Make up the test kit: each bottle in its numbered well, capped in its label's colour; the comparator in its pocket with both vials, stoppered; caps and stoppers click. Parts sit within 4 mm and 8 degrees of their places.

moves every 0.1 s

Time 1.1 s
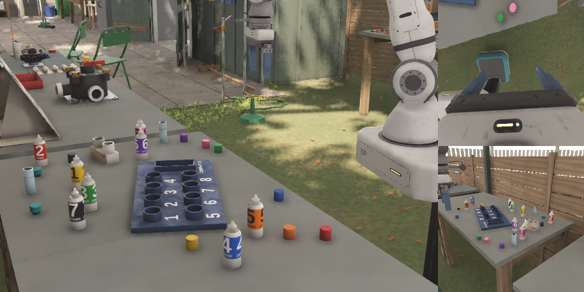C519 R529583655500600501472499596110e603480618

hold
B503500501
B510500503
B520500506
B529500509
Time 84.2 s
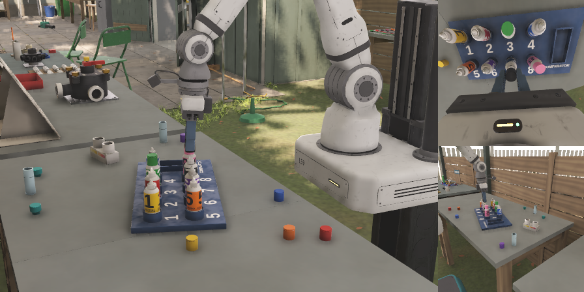C519 R482608558492600499489500599023e549483580

hold
hold
hold
R500503500
R499507500
R500510500
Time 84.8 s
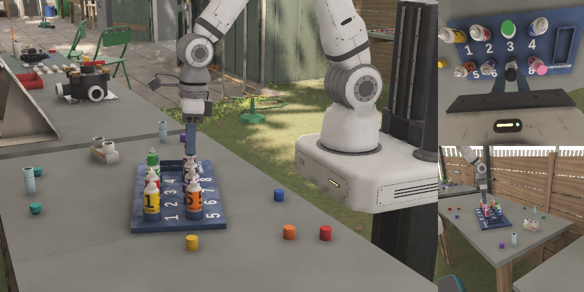C519 R482610558492600499489500599023e547484579

R500510500
R500511500
R500511500
R500511500
R500510500
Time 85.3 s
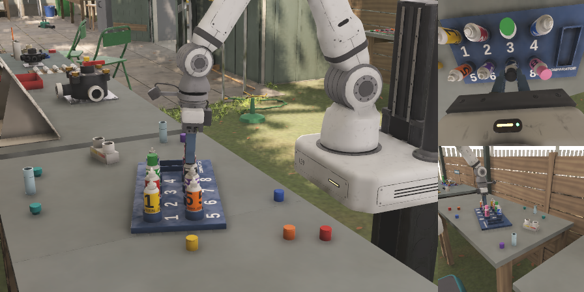C519 R482615558492600499489500599023e544485578

R501510500501501500500
R500512500
hold
R500511499
hold
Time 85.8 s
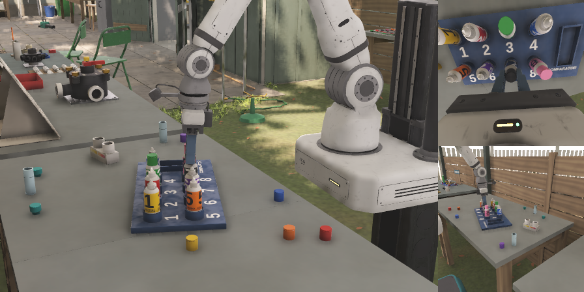C519 R482615558492600500490499600023e543486577

hold
R500506499
R500503499500499500513
R500501499
hold
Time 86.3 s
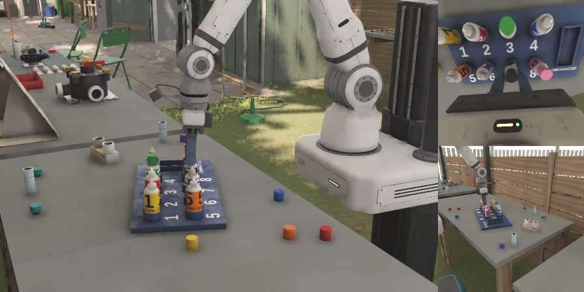C519 R482616558491600500489499599032e544486577

R500500500
R500497500
R500491500
R501484500500500499500
R509477499500500498500
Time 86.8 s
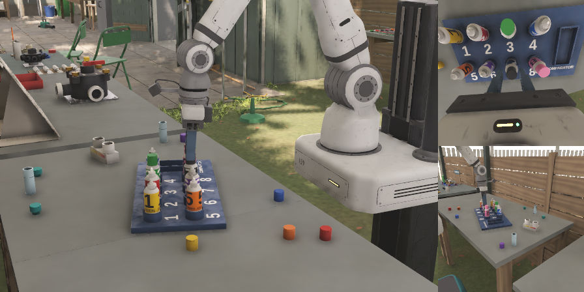C519 R482611558492600500489499599036e546485578

R520475498500500496508
R538487496500500492500
R551504495501500488500
R557518494502500484500
R557524494502500482500
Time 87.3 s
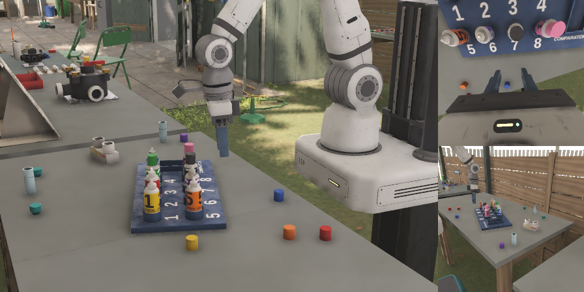C519 R504611555511599502489500599044e554481579

R556527494502500482500
R555529495501500483500
R553528495501500485500
R548526495501501488500
R536520496501501492500
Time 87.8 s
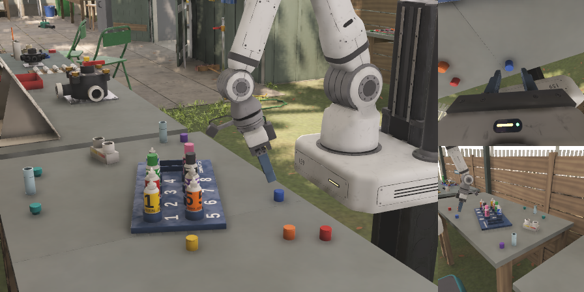C519 R531625553536593504490499599044e546486571

R523513498500500495500
R511506499
hold
hold
hold
R499504500
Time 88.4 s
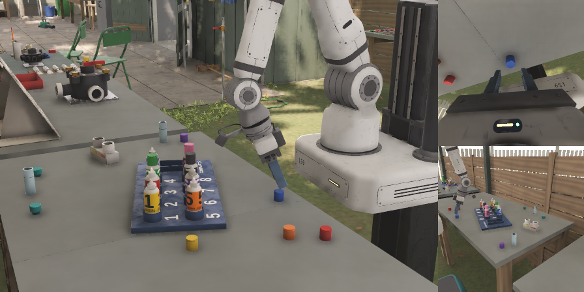C519 R535627553538592504490500599044e544487568

R499510500
R500517499
R500521499500500500468
R500517500
R499509500
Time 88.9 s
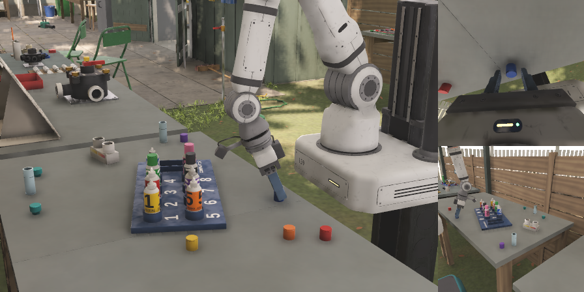C519 R535635552539592504489500599040e537492564

R500503500500500500500
hold
hold
R500499500
R500494500
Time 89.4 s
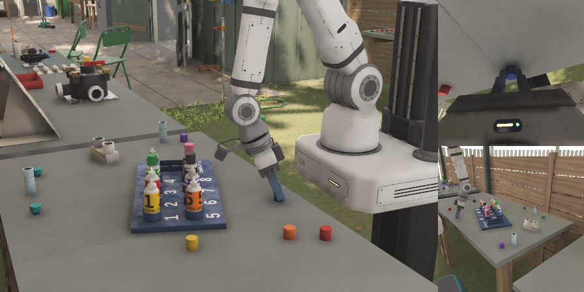C519 R535636552539592504490500599023e536492564

R499485501
R495471502
R488461504
R476459507
R466462510
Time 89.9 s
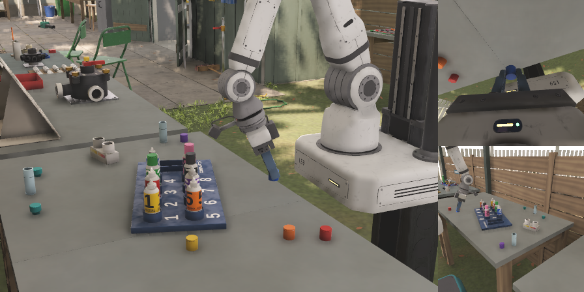C519 R530621554538592504490500599023e547485572

R457469512
R453475513
R450482514
R448486515
R447489515
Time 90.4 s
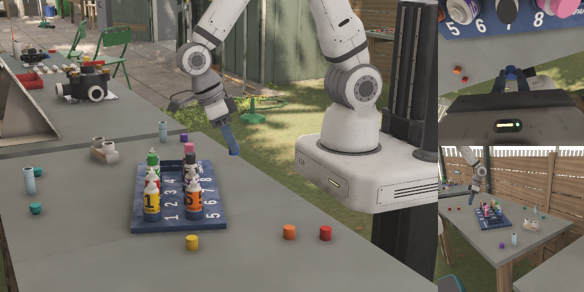C519 R506609561539592504490500599023e543486578

R447491515
R448493515
R448493515
R447494515
R447496515
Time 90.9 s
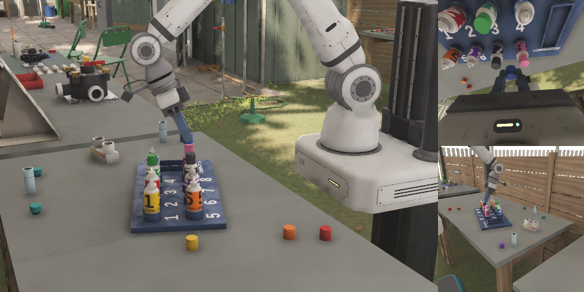C519 R478604568539592504490500599023e528493580

R450500514
R455504513
R469508509
R483511505
hold
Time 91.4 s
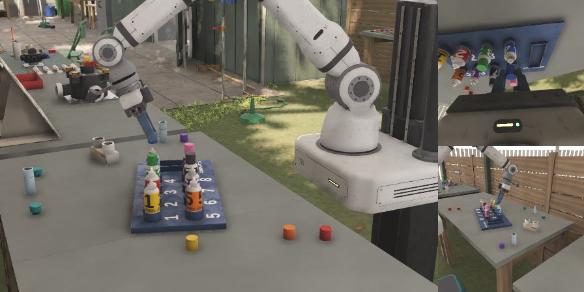C519 R459607574539592504490500599023e515504582

R499503500
hold
hold
R500503500
R501507500
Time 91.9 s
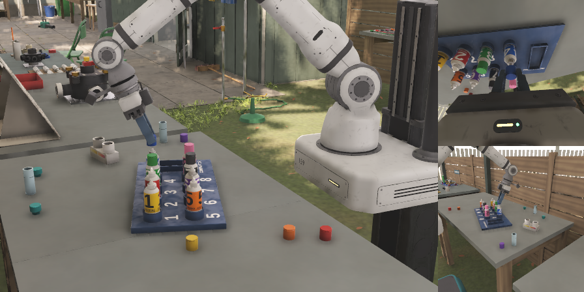C519 R459608574539592504490500599023e514504582

R501511500
R500512500
R500512500
R500512500
R500512500
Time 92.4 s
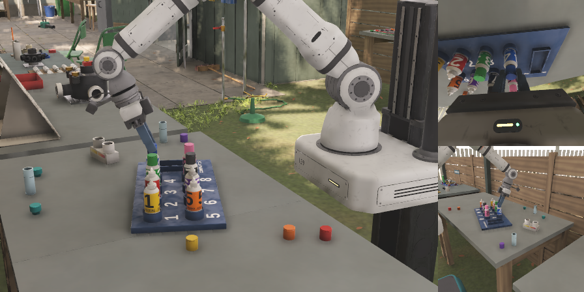C519 R459614574539592504490500599023e512507581

R500511500
R500514500
R500516500
hold
hold
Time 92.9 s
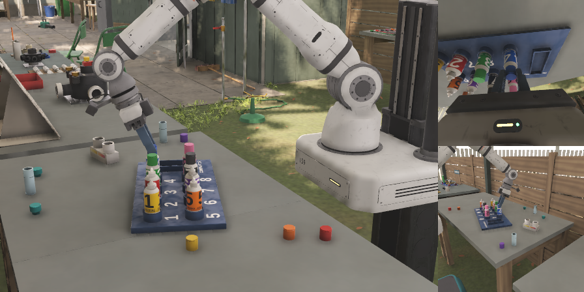C519 R459614574539592504490500599023e511507581

hold
R501509500
R501504500499500500513
R500502500
hold
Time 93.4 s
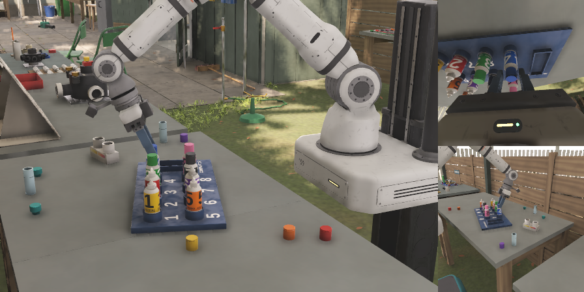C519 R459615574539592504490500599036e511507581

hold
R501497500
R500492500
R500485501
R501477504
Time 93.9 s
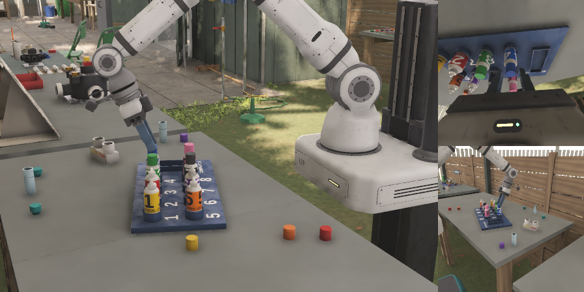C519 R459611574539592504490500599036e513506582

R502475510500500501508
R504483526500500503500
R507495541500500504500
R508505551500500505500
R508509554500500506500
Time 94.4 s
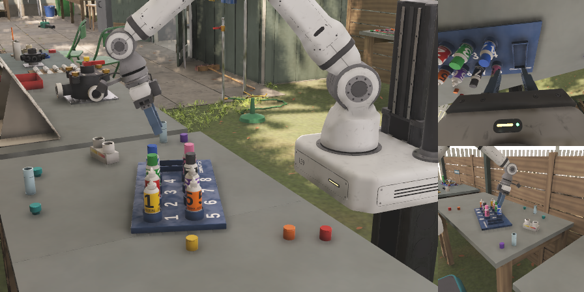C519 R461607592533594503490500599044e519499589

R508512554499500507500
R508514554499500507500
R508516554500500508500
R507516553500500508500
R507515553500500508500
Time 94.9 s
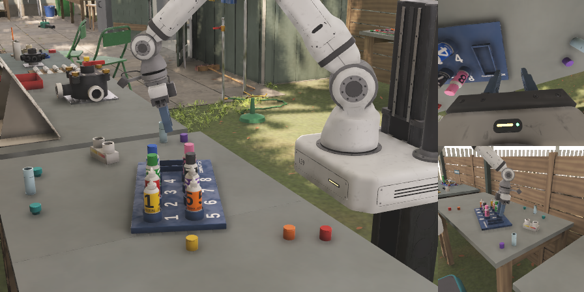C519 R465614619520598502490501599044e523497602

R507516553500500508500
R507516553500500508500
R508516553499500508500
R508515554499500508500
R508515553500500507500
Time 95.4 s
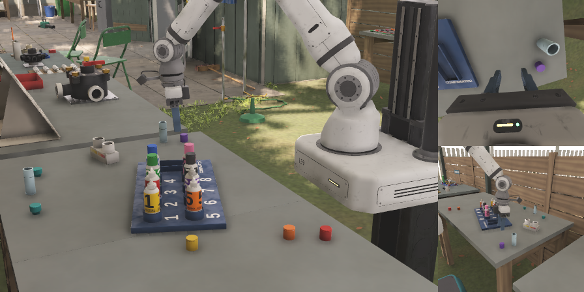C519 R469622647506600500490501599044e526499617

R507515551500500506500
R506514546500500505500
R505510535
R504506522501500502500
R502502510
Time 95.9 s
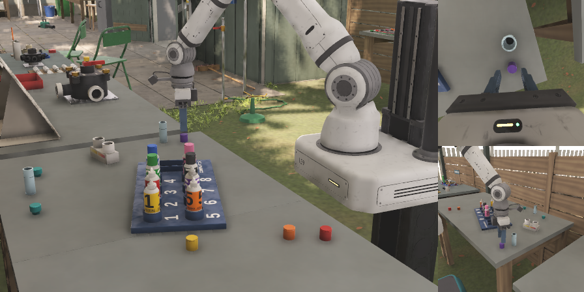C519 R472628666500600500490500599044e526503629

R501501503
hold
hold
R500505500
R500511500
R500518500
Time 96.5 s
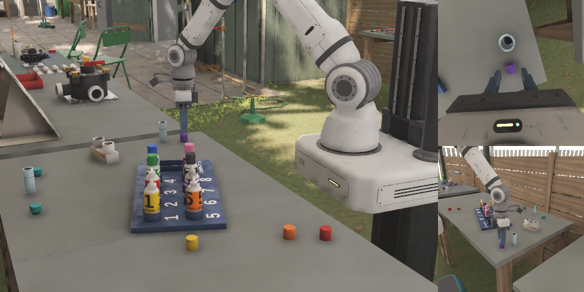C519 R472630666500600500490500599044e526504630

R500520500500500500468
R501517500
R500509500
R500504500
hold
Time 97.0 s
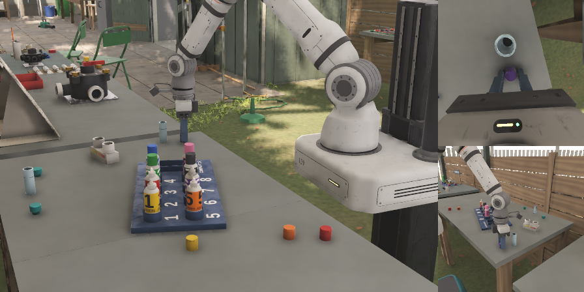C519 R472637666500600500490500599025e523508632

hold
R500498500
R500492499
R501484495
R502476481
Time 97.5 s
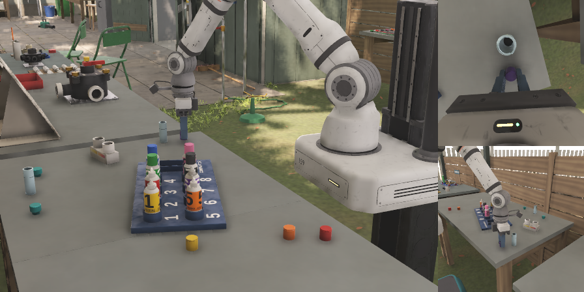C519 R472634665500600500490500599023e524506630

R503472465
R504473452
R505477446
R505480444
R506482443499500499500
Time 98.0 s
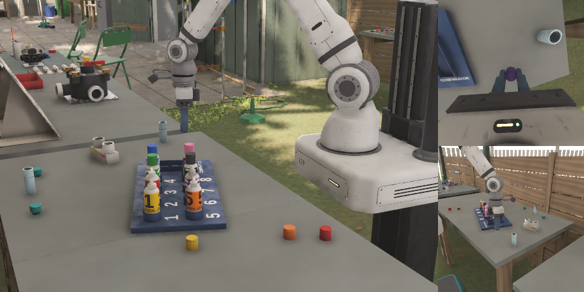C519 R474621642500600501490499599023e532494615

R506483443
R505484443
R505485442
R506485442
R506485443
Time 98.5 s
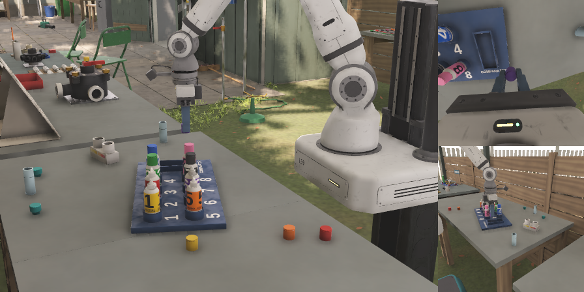C519 R477613612500600500490500599023e540487600

R505484443
R505484443
R505484442
R505485442
R504485442
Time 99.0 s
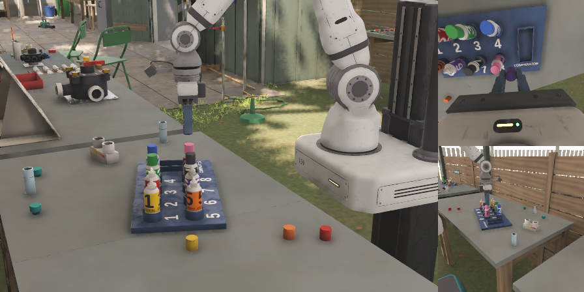C519 R480605583500600500490500599023e548483588

R504485442
R504485442
R505489442500500500500
R504496442
R504509448
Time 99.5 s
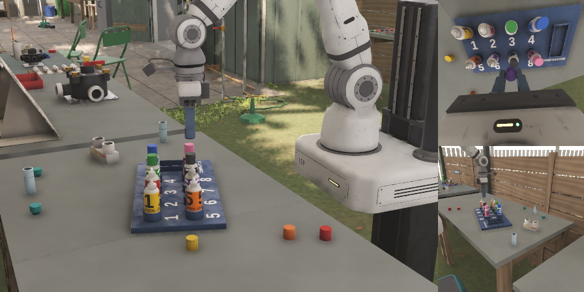C519 R483599556500600501490499599023e551482579

R503520457
R502525474
R500521488
R500512497
hold
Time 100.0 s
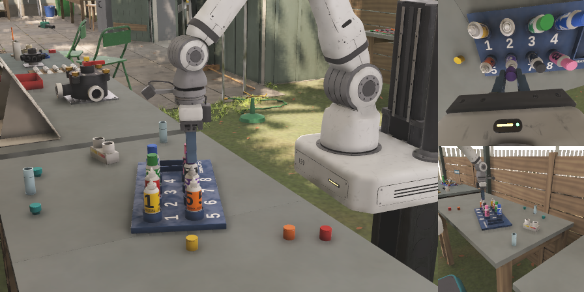C519 R484608541500600500490500599023e545486571

hold
hold
R500503501
R501507501
R501510501
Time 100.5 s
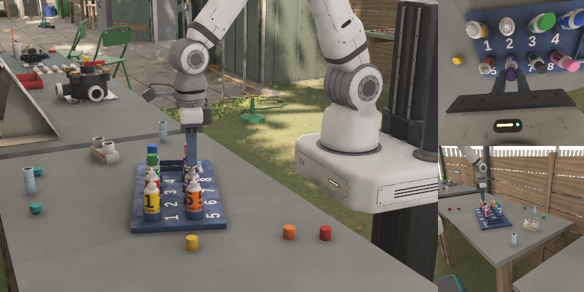C519 R484610541500600500490500599023e544486571

R500511501
R500511501
R500511500
R500511500
R500510500
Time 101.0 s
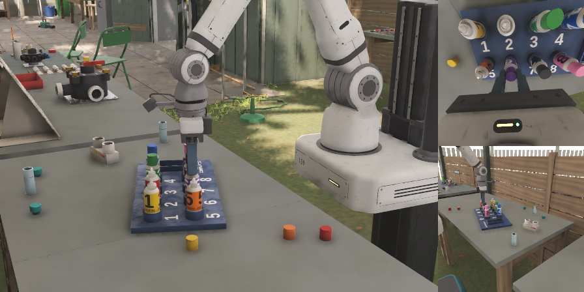C519 R484615541500600500490500599023e541488570

R500510500
R500512500
hold
hold
R500507500
R500502500500500499513
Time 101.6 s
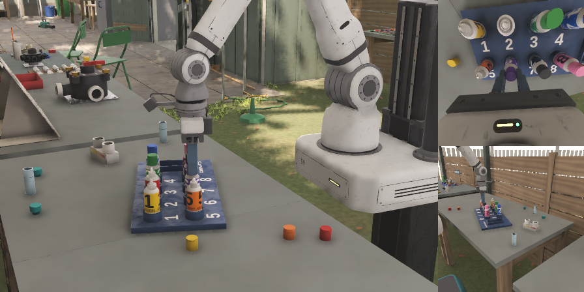C519 R484615541500600500490500599023e541488570

R500501500
R500500500
R500498500
R500497500
R500492500
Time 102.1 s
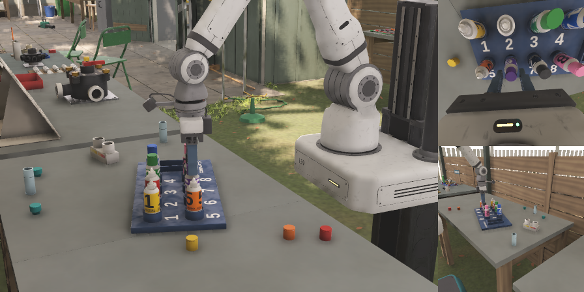C519 R484615541501600500490500599036e541488570

R501484499
R508476495
R517473489500500500508
R530484479
R540498471
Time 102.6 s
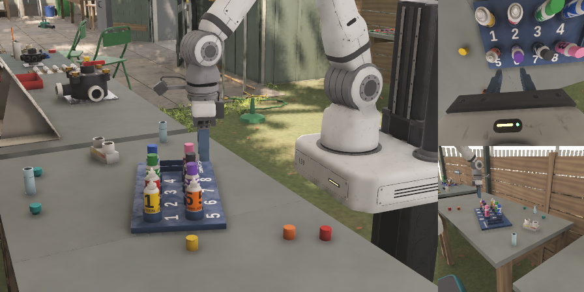C519 R493605535500600500490500599043e550484572

R545510468
R545516468500500500500
R545520469
R544522469
R544524470
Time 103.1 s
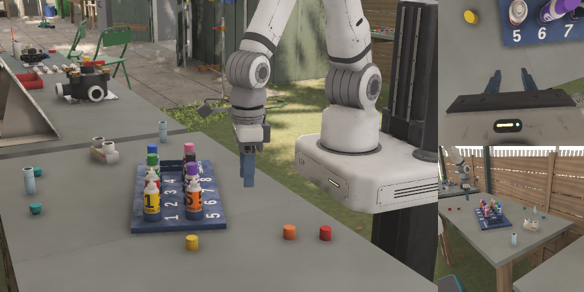C519 R516614519500600500490500599044e556484564

R543525471
R541526472
R537525474
R527521481
R516515489
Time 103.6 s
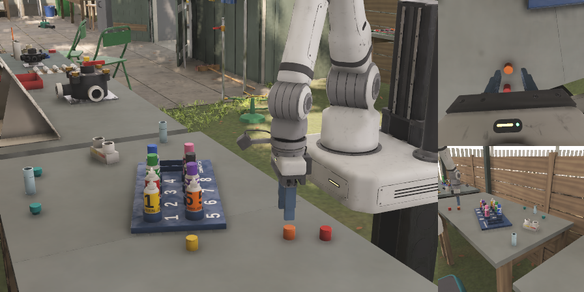C519 R534626506500600500490500599044e559488550

R506508495
R502503498
hold
hold
R500505500
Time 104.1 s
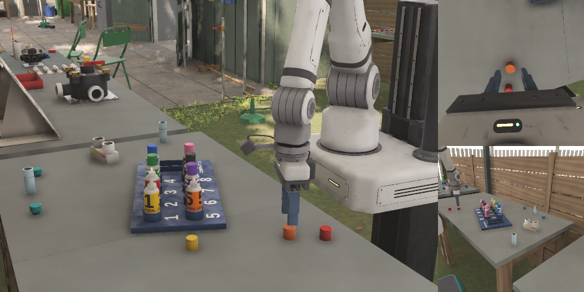C519 R535628506500600500490500599044e559489548

R500511499
R500518498
R500520498500500501468
R500517500
R500510500500500500500
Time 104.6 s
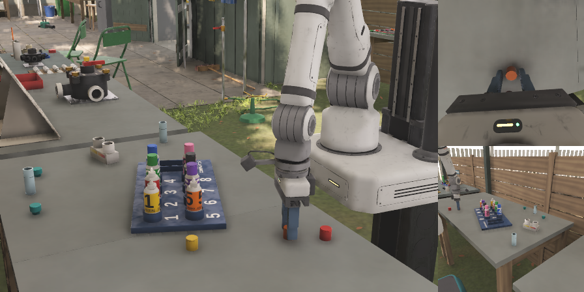C519 R535636505500600500489500599031e556494542

hold
hold
hold
R500499500
R500493501
R497484501
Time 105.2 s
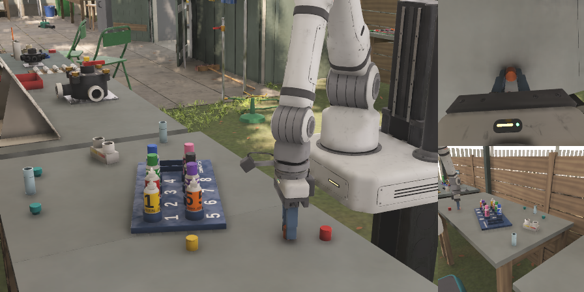C519 R535636505500600500490500599023e555494542

R487472505
R475464509
R464463514
R457467517
R453471518
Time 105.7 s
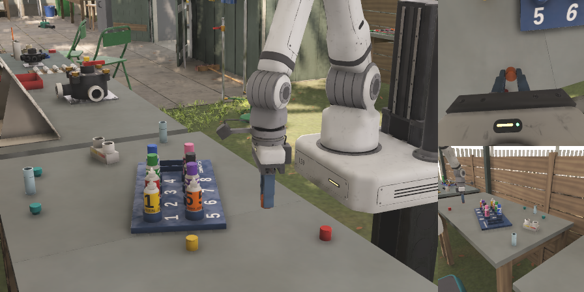C519 R521619510500600499490501599023e556487556

R451474518
R450476519
R449478518
R450483518
R454489517
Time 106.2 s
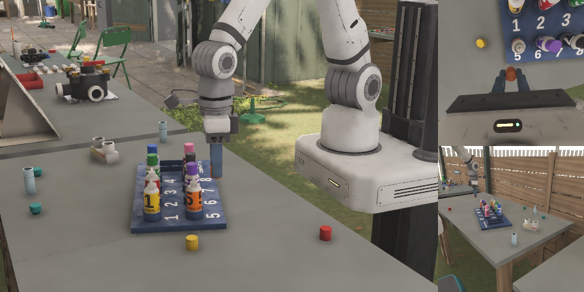C519 R495607520500600500490500599023e549486563

R467499513
R481506507
R493506502
R498503500
hold
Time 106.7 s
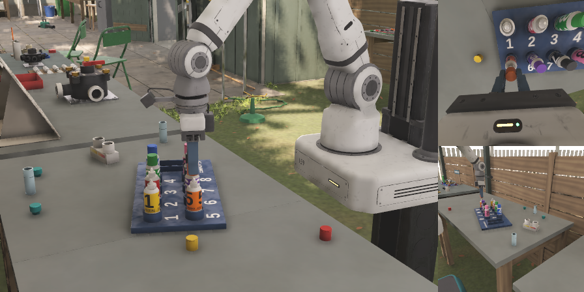C519 R486608523500600500490500599023e544489564

hold
R501503500
R501507500
R501511500
R501512500
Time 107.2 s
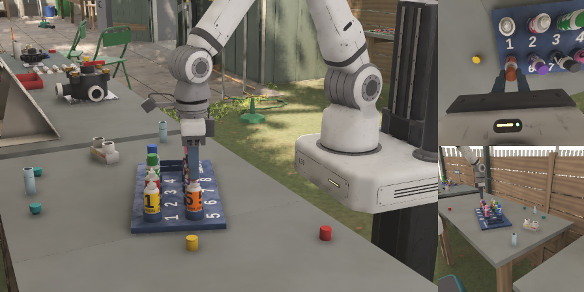C519 R486612523500600500490500599023e542489563

R500512500
R500511500
R500511500
R500510500
R500511500
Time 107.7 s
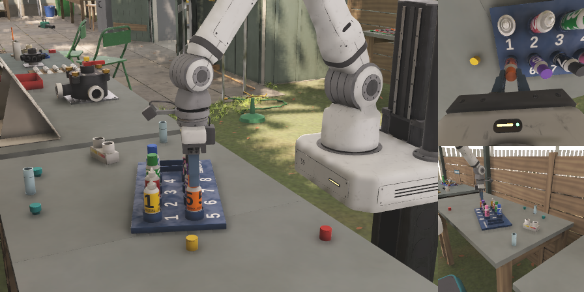C519 R486615523500600500490500599023e540491561

R500513500
R500514500
hold
hold
hold
R500507500
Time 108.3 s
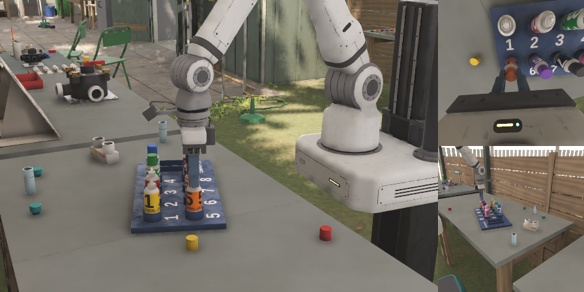C519 R486615523499600500490500599023e540491561

R500502500500500499513
R500501500
R500500500
hold
R500497500
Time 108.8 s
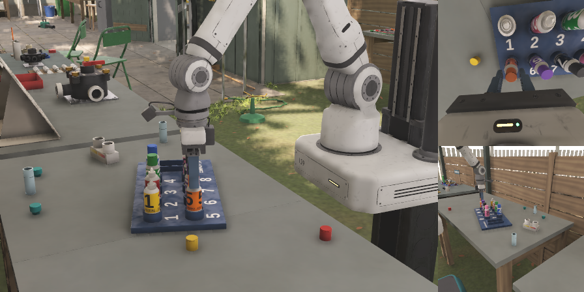C519 R486615523500600500490500599036e540491561

R500492500
R500485499
R500477492
R500474482500500500508
R500486467
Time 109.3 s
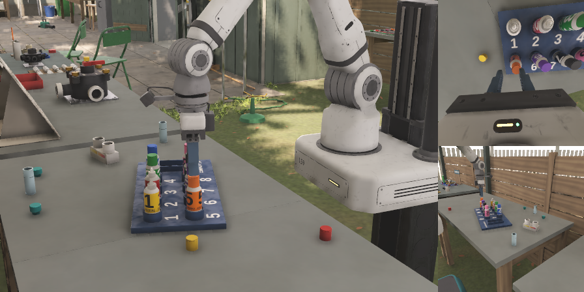C519 R486606518500600500490500599036e544489562

R500503454
R499520449
R499529453
R500538466500500500500
R500543478
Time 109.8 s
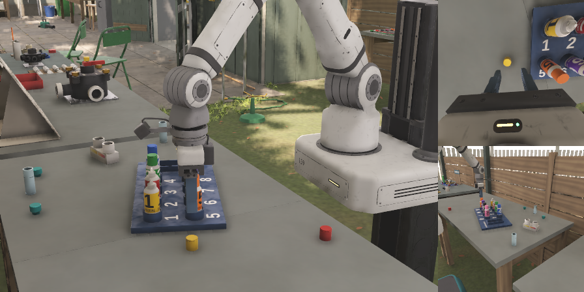C519 R486619496500600501490499599044e538499547

R500536489
R500524496
R500511500
R500504501
hold
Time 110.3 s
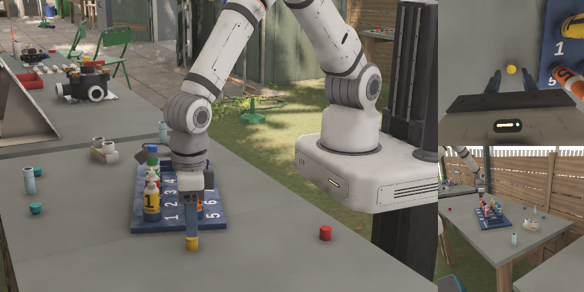C519 R486628495500600500489500599044e533505542

hold
R500505500
R500511501
R500518501
R500520500500500500468
R501516500
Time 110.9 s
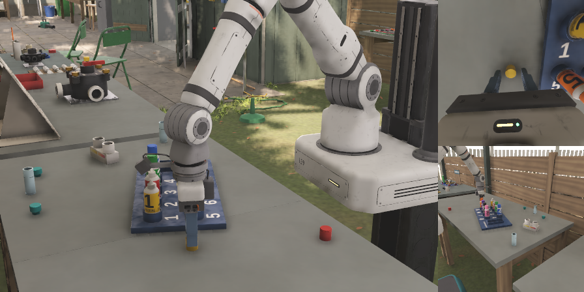C519 R486633495500600500490500599044e531508540

R500509500
R500503500
R500501500
hold
R500499500
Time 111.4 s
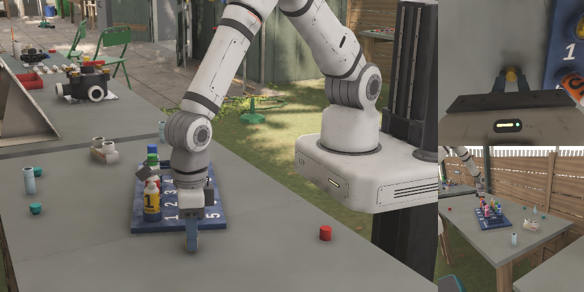C519 R486637495500600500489500599023e530509539

R500493500
R499484501
R495470507
R490459513
R483455522
